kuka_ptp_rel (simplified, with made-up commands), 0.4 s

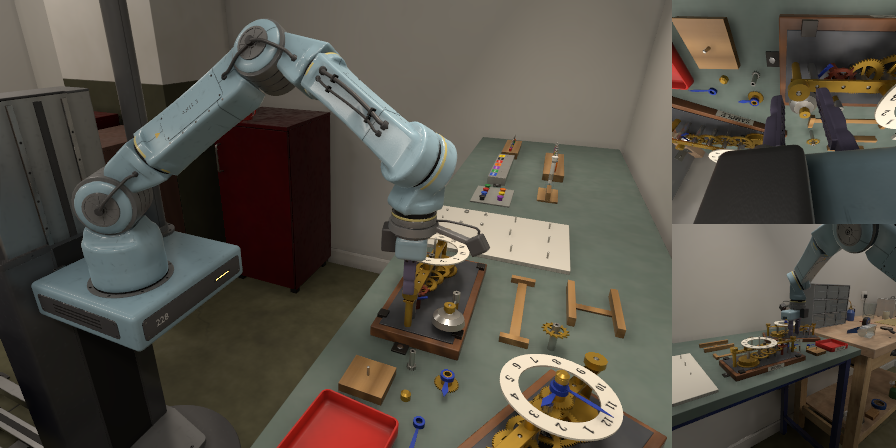R joints -28 48 -44 83 14 74 124, 644 24 110, 1 -1 -100, -22 98 -1, 32. Torso joints 533. Base. Camera 781 -530 461, -39 83 -41, 91 42 0

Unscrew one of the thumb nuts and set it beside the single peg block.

PTP_REL {A1 -0.03, A2 1.19, A3 0.49, A4 0.56, A5 1.60, A6 -1.86, A7 0.27}
